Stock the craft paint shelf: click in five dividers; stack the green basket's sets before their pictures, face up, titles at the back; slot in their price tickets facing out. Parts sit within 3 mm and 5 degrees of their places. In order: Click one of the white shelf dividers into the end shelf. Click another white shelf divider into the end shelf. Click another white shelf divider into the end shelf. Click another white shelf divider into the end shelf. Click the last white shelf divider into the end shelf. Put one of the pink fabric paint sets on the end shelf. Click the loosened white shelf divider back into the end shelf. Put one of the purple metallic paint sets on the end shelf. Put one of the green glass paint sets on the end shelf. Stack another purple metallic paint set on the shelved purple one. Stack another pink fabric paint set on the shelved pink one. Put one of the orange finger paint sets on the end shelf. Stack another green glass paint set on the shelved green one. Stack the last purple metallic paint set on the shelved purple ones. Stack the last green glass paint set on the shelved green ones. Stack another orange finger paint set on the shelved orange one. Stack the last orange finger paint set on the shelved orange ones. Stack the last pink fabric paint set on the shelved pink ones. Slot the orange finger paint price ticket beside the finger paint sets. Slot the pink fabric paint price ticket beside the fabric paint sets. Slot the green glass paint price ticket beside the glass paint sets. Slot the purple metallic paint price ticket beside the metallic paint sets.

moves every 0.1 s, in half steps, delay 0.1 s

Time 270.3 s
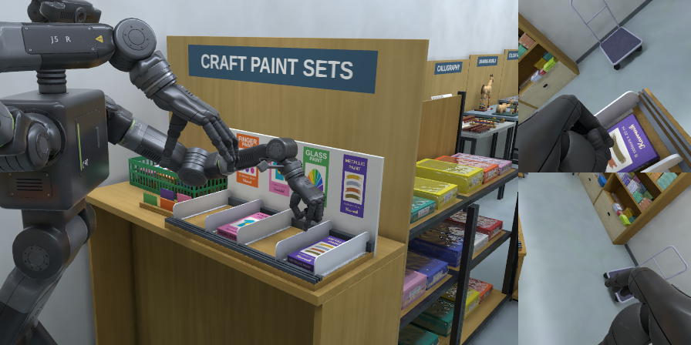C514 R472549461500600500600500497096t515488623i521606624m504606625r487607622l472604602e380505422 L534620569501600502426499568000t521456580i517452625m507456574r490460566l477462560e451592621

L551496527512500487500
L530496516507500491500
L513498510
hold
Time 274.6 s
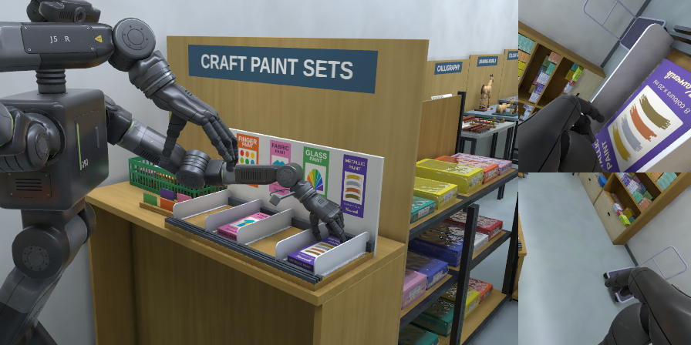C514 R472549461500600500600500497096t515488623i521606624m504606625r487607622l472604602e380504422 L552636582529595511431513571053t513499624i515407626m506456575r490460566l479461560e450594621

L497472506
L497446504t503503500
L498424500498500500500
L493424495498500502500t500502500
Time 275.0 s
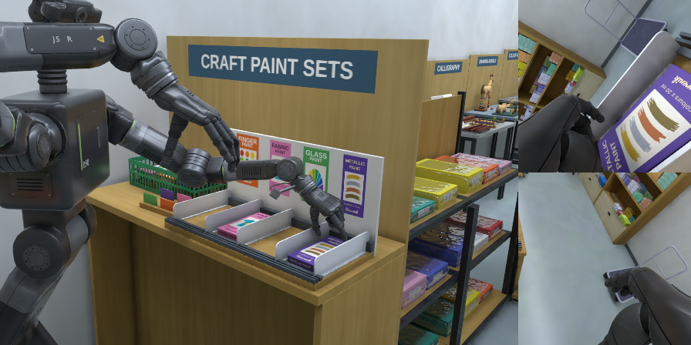C514 R473549462500600500600500497096t515488623i521606624m504606625r487607622l472604602e380504422 L552629583529595511431513571054t517501625i515407626m506456575r490460566l479461560e450594622

L485442480498498512500t499499500
L474468466501496524500
L471486462500494528500t499498500
L474494468501494524500t499499500
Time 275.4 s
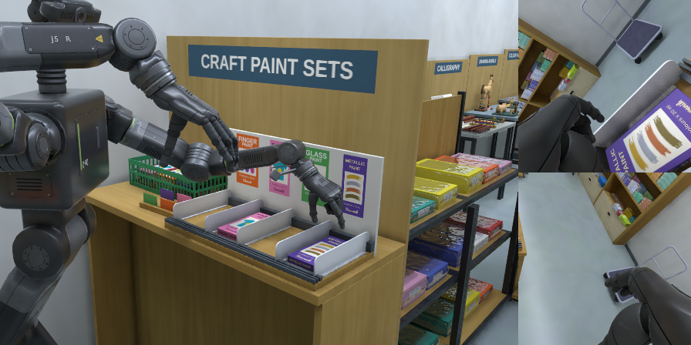C514 R472549462500600500600500497096t515488623i521606624m504606625r487607622l472604602e380505422 L548620578519598511428506569054t516501625i515407626m506456575r490460566l479461560e453589621

L482498481500498514500
L493496495499500506500
L496498501
hold
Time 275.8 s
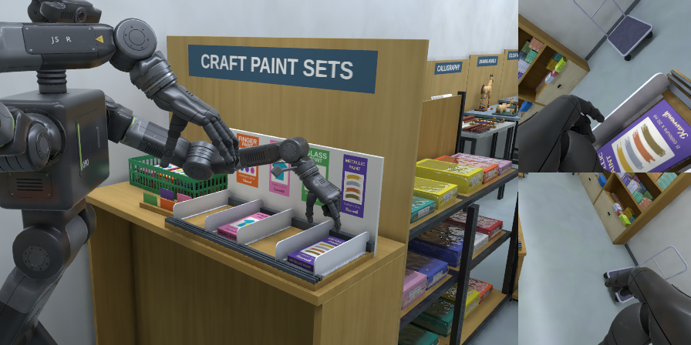C514 R472549461500600500600500497096t515488623i521606624m504606625r487607622l472604602e380505422 L545620575510599511427500568054t515500625i515407626m506456575r490460566l479461560e455587618

hold
hold
hold
Lt510494501i500494499m500500503r500500501
Lt540471497i503479494m499494525r500502510l500501503
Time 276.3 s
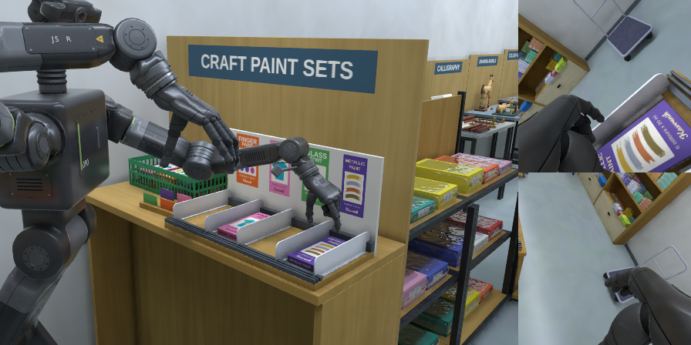C514 R472549461500600500600500497096t515488623i521606624m504606625r487607622l472604602e380505422 L545620574510599511427500568054t515500625i515407626m506456575r490460566l479461560e455587618

Lt556445482i507465485m497457550r497481544l498497523
Lt545424463i509461477m499411538r492432551l490468543
Lt505422453i505474482m501403507r493399522l483424528
Lt486447466i505487489m498430478l483421502
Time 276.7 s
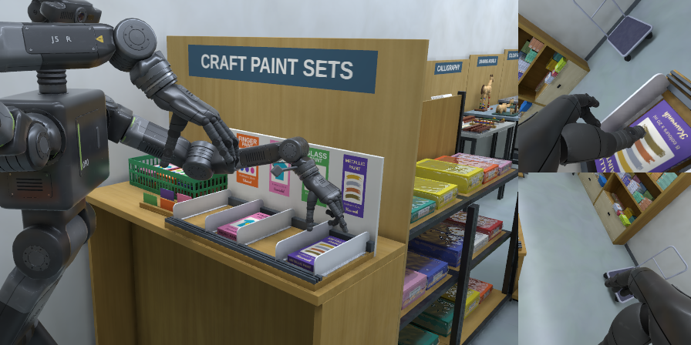C514 R472549461500600500600500497096t515488623i521606624m504606625r487607622l472604602e380505422 L545620574510599511427500568041t573451610i521373612m507418625r487444610l478458584e455587618

Lt485475484i503493493m499480488r500459481l489455489
Lt491494497i500503503r500488490
Lt496509507i493530521m498537518r500511507l500503502
Lt490523511i490564529m499578507r503561516l503529512
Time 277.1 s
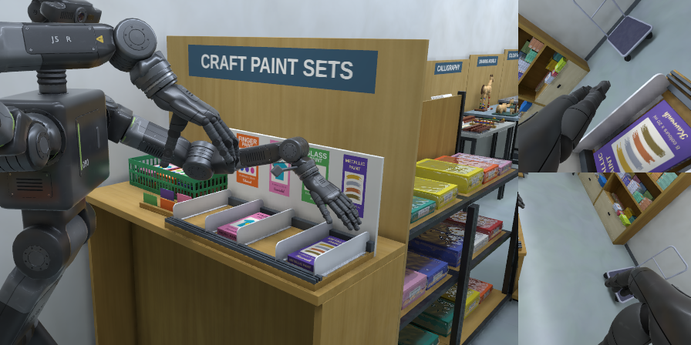C514 R472549461500600500600500497096t515488623i521606624m504606625r487607622l472604602e380505422 L545620574510599511427500568027t561400577i526359600m505355610r483360603l462385592e455587618

Lt482537509i493578519m501591473r506595489l512566498
Lt470545498i498561505m503566450r507582456l515571471
Lt473536493r504541450l508546460
Lm501505481l505513471
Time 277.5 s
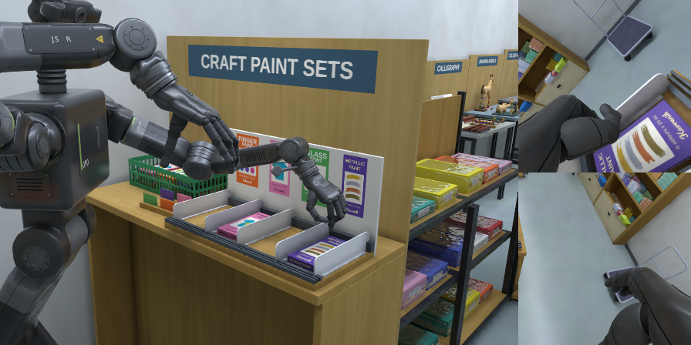C514 R472549461500600500600500497096t515488623i521606624m504606625r487607622l472604602e380505422 L545620574510599511427500568000t540433587i516437628m505451594r489452597l472448593e455587618

Lt493508497i500502499r500500492l504501490
Lt496503499i500505499m500500498r500499496l502500495
L486498496498500502500l501500496
L469498490493500505500
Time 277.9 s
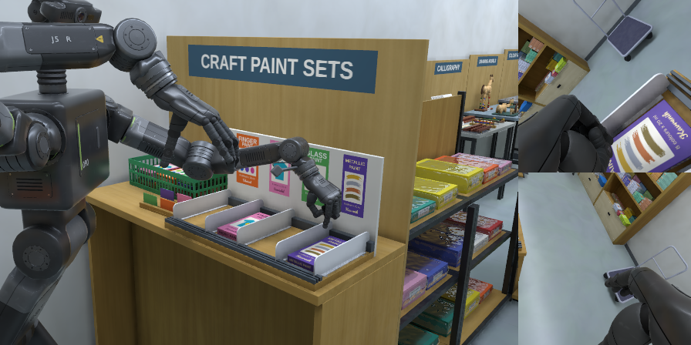C514 R472549461500600500600500497096t515488623i521606624m504606625r487607622l472604602e380505422 L545620574510599511427500568000t523455581i517449625m506456575r490460568l478462563e455587618

L446498479488500511500
L427496470484500514500
L418498465484500516500e473534523
L416498464482500516500
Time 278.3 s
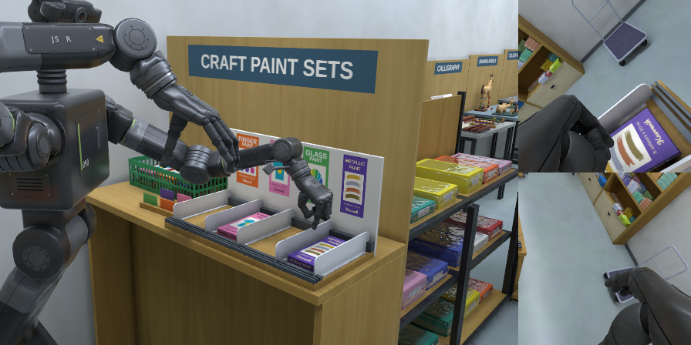C514 R472549461500600500600500497096t515488623i521606624m504606625r487607622l472604602e380505422 L536620570504600504427500568000t521456581i517452624m506457574r490459566l478461560e451591620

L429498470486500514500
L445500476488500513500
L467508487493500507500
L486520496
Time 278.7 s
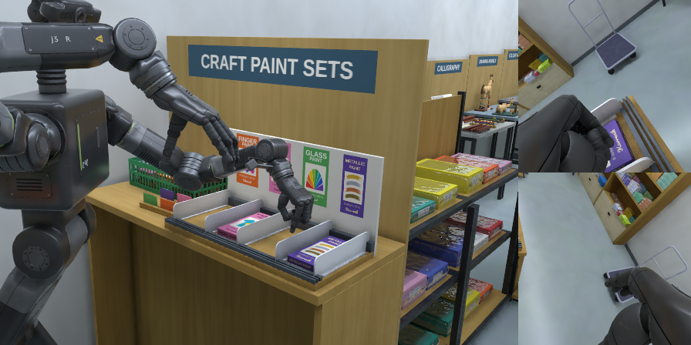C514 R472549461500600500600500497096t515488623i521606624m504606625r487607622l472604602e380505422 L521620563495600494427500568000t521456581i517452624m506457574r490459566l478461560e447597623

L496538501498500502500
L500552502
L500558502
L500554502
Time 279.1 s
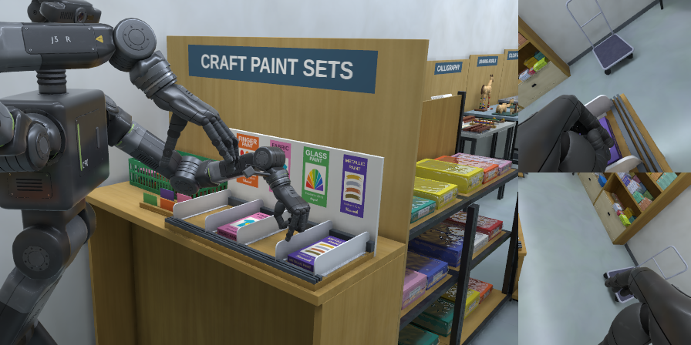C514 R472549461500600500600500497096t515488623i521606624m504606625r487607622l472604602e380505422 L520627562493599493427500568000t521456581i517452624m506457574r490459566l478461560e444601623

L498544502
L498532502
L497524504
L499530506
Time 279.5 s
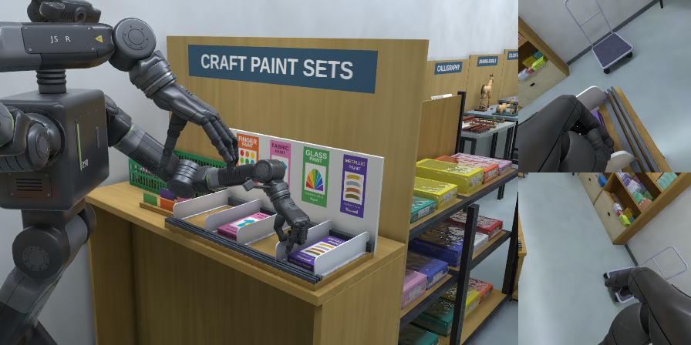C514 R472549461500600500600500497096t515488623i521606624m504606625r487607622l472604602e380505422 L520634562493599492427501568000t521456580i517452624m506457574r490459566l478461560e442603623

L503532506t501500500
L505532509
L507532509
hold
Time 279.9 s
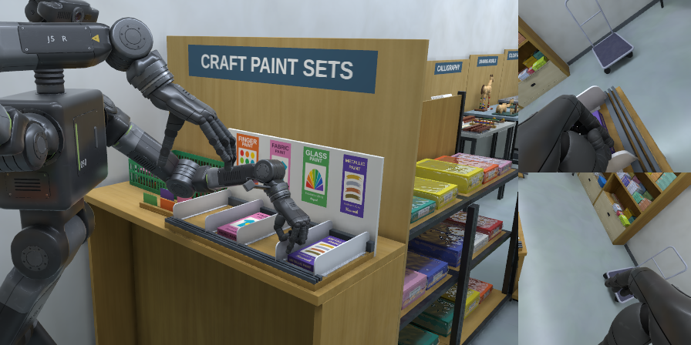C514 R471549461500600500600500497096t515488623i521606624m504606625r487607622l472604602e380505422 L520634562494600492427501568000t522456580i517452624m506457574r490459566l478461560e443603622

L503532506
Lt499500500
L497516508t498502501
L493506509
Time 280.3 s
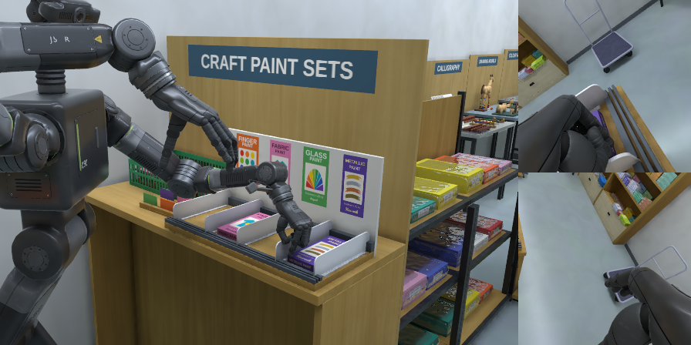C514 R472549461500600500600500497096t515488623i521606624m504606625r487607622l472604602e380504422 L522636562493599493427500568000t522454579i517452624m506457574r490459566l478461560e443603621

L492484511
L494460511
L499436508t499503502
L502424502t500501501
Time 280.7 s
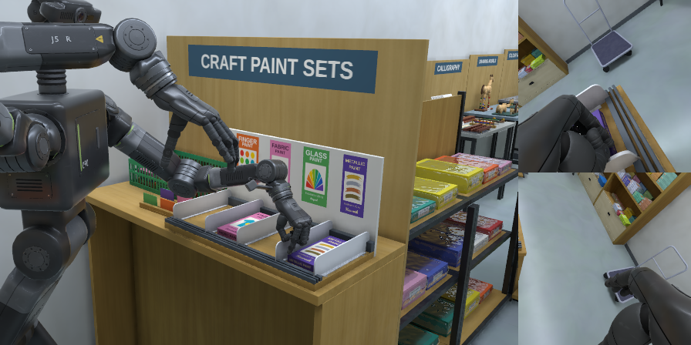C514 R472549462500600500600500497096t515488623i521606624m504606625r487607622l472604602e380504422 L521633563492599493427499568000t521455580i517452624m506457574r490459566l478461560e443602623

L515432506503500496500t501500500
L530452514507500493500
L551474525512500489500
L566488533516500486500
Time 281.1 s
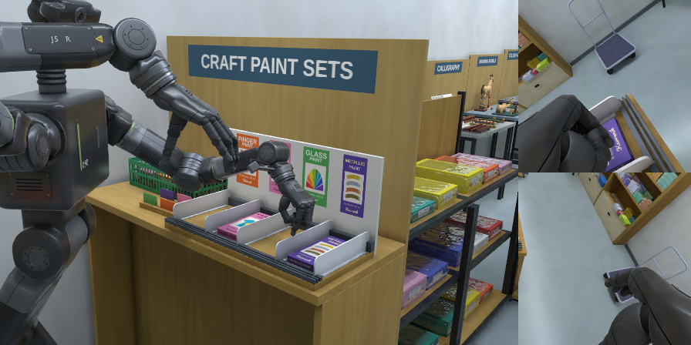C514 R472549461500600500600500497096t515488623i521606624m504606625r487607622l472604602e380505422 L524621564495600495427500568000t521456581i517452624m506457574r490459566l478461560e447597623

L572496538516500484500
L572498538517500482500
L560498532514500486500
L545498524512500489500
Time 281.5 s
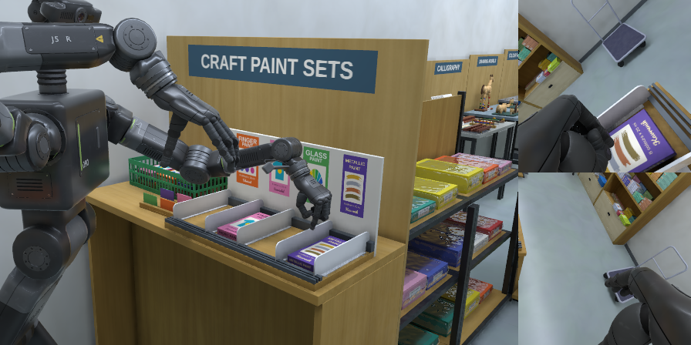C514 R472549461500600500600500497096t515488623i521606624m504606625r487607622l472604602e380505422 L539620571505600506427500568000t521456581i517452624m506457574r490459566l478461560e453590620

L524498515507500493500
hold
hold
hold
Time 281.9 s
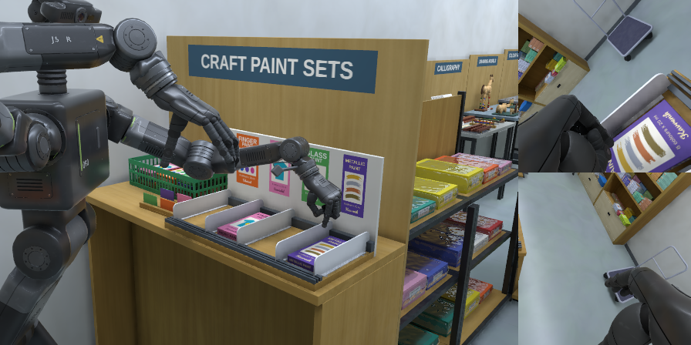C514 R472549461500600500600500497096t515488623i521606624m504606625r487607622l472604602e380505422 L545620575510599511427500568000t521456581i517452624m506457574r490459566l478461560e455586618

hold
L483498494495500503500
L464498485493500507500
L441498476488500511500
